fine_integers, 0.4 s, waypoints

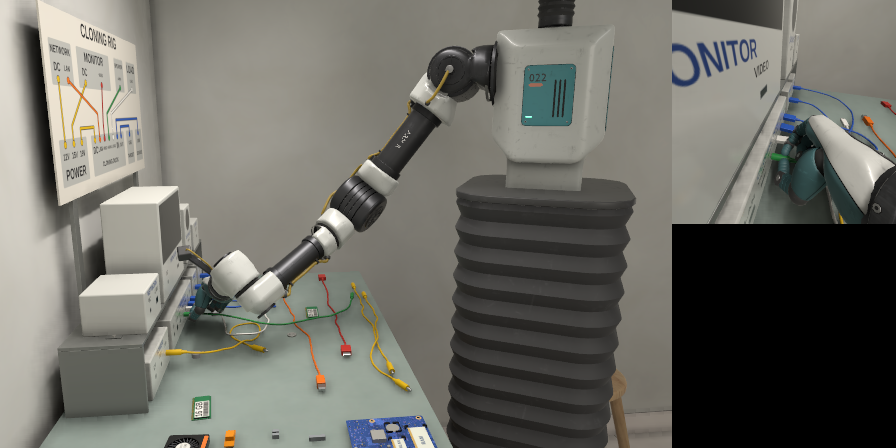R 247 -694 25, 12 -56 -82, -91 -40 14, 0, tips 16 35 106, 19 54 110, 6 45 62, -10 43 56, -22 42 51. Base. Camera 1146 41 470, -90 -39 -21, -40 92 0
24745,-69441,2457,22470,-13972,5788,0,1637,3545,10618,1861,5356,10966,647,4501,6230,-998,4296,5594,-2157,4207,5063,0,0,0

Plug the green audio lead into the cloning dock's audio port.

25087,-69729,2657,22585,-13786,5904,0,2174,5954,8935,2568,2837,8648,641,4436,6320,-1012,4313,5584,-2115,4210,5045,-2,-22,0
